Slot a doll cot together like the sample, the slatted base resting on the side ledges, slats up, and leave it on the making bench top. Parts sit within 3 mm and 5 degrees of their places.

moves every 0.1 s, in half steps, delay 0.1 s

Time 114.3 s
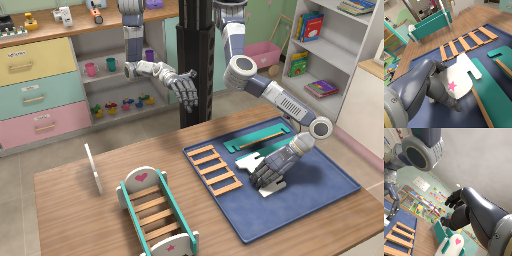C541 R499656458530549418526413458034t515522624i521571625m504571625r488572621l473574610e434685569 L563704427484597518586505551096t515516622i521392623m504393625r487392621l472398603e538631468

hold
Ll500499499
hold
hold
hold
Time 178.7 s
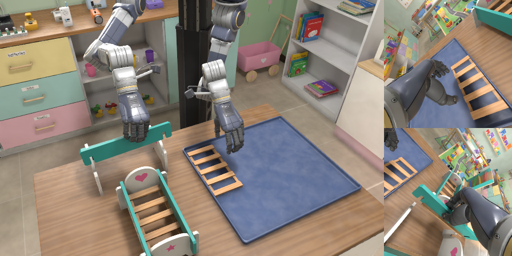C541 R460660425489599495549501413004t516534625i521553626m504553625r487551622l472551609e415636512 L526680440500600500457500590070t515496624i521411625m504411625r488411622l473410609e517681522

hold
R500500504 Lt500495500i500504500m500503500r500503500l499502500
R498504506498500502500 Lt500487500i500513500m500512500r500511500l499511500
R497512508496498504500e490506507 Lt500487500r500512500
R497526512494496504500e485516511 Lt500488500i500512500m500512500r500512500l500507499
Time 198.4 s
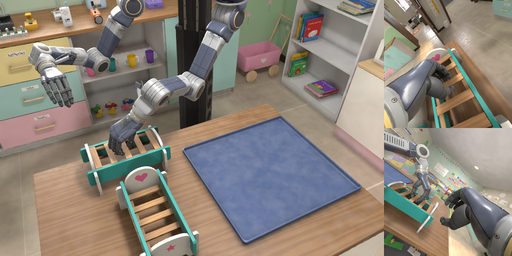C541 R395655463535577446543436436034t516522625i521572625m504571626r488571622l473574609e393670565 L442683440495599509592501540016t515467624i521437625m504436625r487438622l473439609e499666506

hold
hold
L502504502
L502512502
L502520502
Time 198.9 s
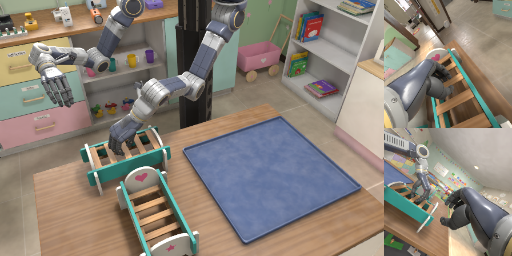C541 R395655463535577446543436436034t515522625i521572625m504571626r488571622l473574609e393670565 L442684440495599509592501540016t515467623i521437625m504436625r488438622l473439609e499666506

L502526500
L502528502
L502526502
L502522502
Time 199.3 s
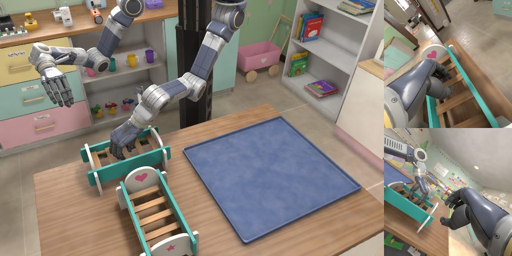C541 R395655463535577446543436436034t515522625i521572625m504571626r488571622l473574609e393670565 L442689440495599509592501540016t515467623i521437625m504436625r488438622l473439609e500668507

L502516502
L502510502
L502506500
hold
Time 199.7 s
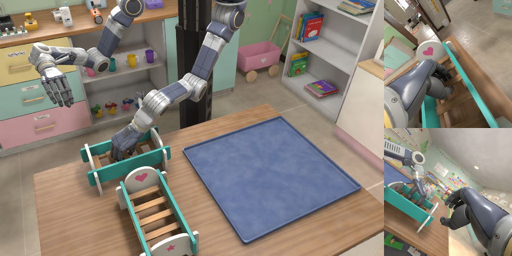C541 R395655463535577446543436436034t515522625i521572625m504571626r488571622l473574609e393670565 L442693440495599509592501540016t515467623i521437625m504436625r488438622l473439609e501669508

L502500502502500500500
hold
hold
Lt500492498i500505499r500502499
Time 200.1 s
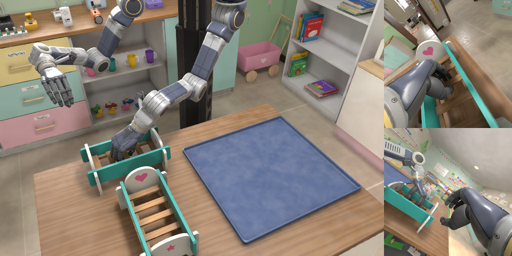C541 R395655463535577446543436436034t516522625i521572625m504571626r488571622l473574609e393670565 L442693440495599510592501540016t515468623i521437625m504436625r488438622l473439609e501669508

Lt500497499i500502500m500501500r500501500
L504498500t500501500i500499500m500499500r500499500l500499500
Lt500502500i500498500m500498500r500498500l500497500
L502496502t500503500i500497500m500496500r500496500l500496500
L502492502i500497500
L502478502t500503500i500498500r500496500l500497500
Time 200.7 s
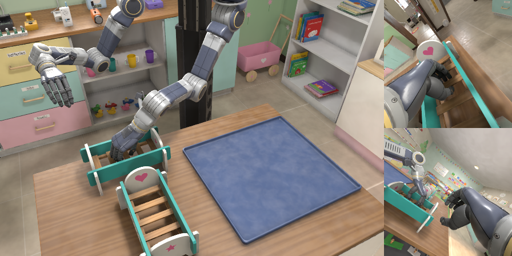C541 R395655463535577446543436436034t515522625i521572625m504571626r488571622l473574609e393670565 L442693440495599510592501540022t515470624i521434625m504433625r488435622l473435609e501669508

L502464502t500503500m500499500r500497500l500493500
L500446502t500503501i500499500l500494500
L502432502m500499500
L504416502i500499500
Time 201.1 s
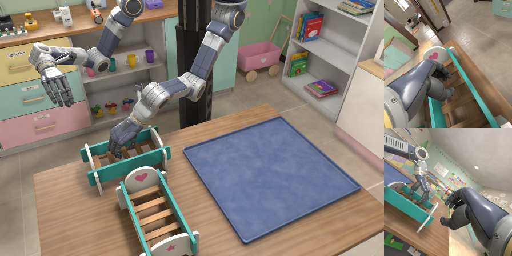C541 R395655463535577446543436436034t516522625i521572625m504571626r488571622l473574609e393670565 L442684440495599510592501540027t514474624i521432625m504432625r488431622l473429609e499667506

L509410507498500502500t501501500
L517412517497498508500
L528420528495498514500
L541430541491498521500
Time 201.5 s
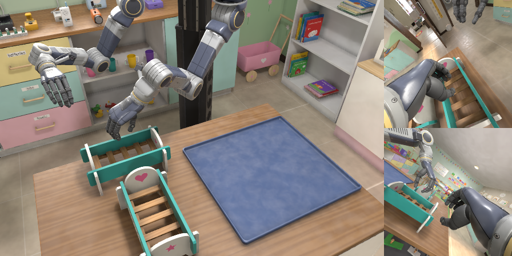C541 R395655463535577446543436436034t515522625i521572625m504571626r488571622l473574609e393670565 L444666442490599508591506541029t515475624i521431625m504431625r488431622l473429609e497663502

L550438551490498527500e510526531
L550450549490498525500
L541460543491498521500
L530474530495498516500
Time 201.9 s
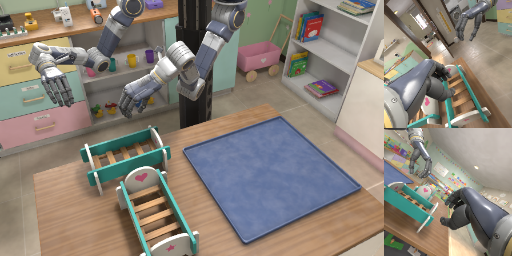C541 R395655463535577446543436436034t516522625i521572625m504571626r488571622l473574609e393670565 L453653452473596499588525541029t515475624i521431625m504431625r488431622l473429609e499668508

L519484519497500510500
L511492509
hold
hold
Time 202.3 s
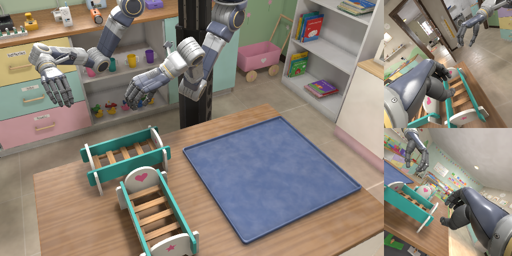C541 R395655463535577447543436436034t516522625i521572625m504571626r488571622l473574609e393670565 L456650455467594497586532541029t515475624i521431625m504431625r488431622l473429609e501670511

hold
hold
L502500502
hold
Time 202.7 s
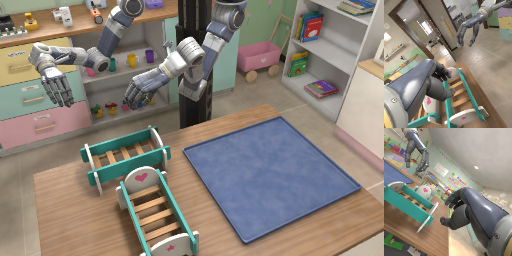C541 R395655463535577446543436436034t515522625i521572625m504571626r488571622l473574609e393670565 L456650455467594497586532541029t515475624i521431625m504431625r488431622l473429609e501670511

hold
hold
hold
hold
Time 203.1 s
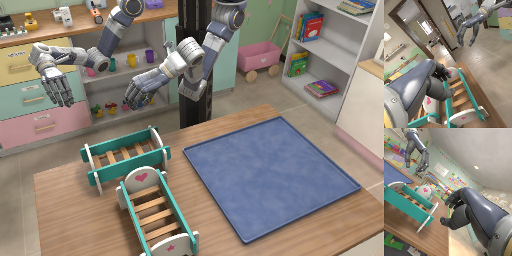C541 R395655463535577446543436436034t516522625i521572625m504571626r488571622l473574609e393670565 L456650455467594497586531541029t515475624i521431625m504431625r488431622l473429609e501670511

done
